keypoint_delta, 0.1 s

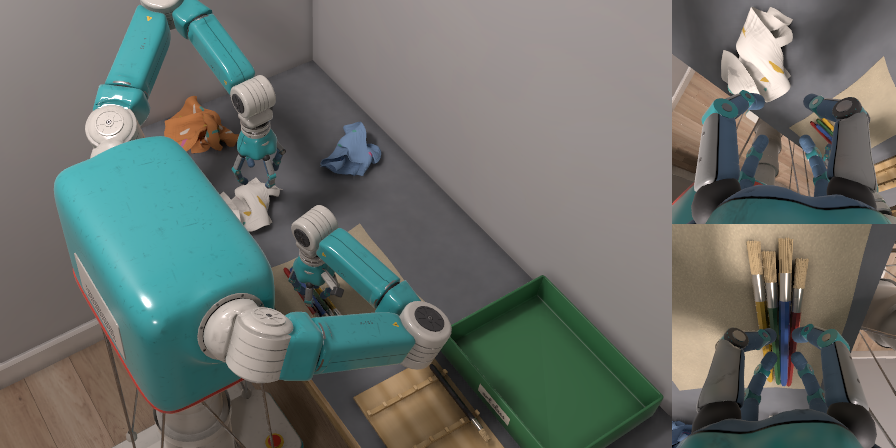R -21 1445 1051, -1 100 2, -98 -2 22, 28, tips 0 -21 123, 21 0 123, 0 21 123, -21 0 123. L -140 1312 1270, 1 100 -1, 84 -1 55, 59, tips 0 37 123, 36 0 123, 0 -36 123, -36 0 123. Base. Camera 1484, 1 76 65, 100 -2 0

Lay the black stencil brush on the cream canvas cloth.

R510482490498500502507501500t500501500i500500500m500500500r500500500 L500500500503500502496500497t500500500i501500500m500499500r499500500 B500500500
